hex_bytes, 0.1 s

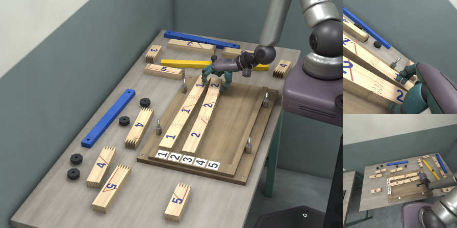R 136 1103 1703, -32 94 12, -89 -34 32, 53, tips 15 12 124, 24 81 126, 6 81 126, -10 40 66, -21 39 60. Base. Camera 1148, -1 59 81, 100 2 0

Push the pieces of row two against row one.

8A2813806800800800748800800800800800800800800800800800800800800800800800800
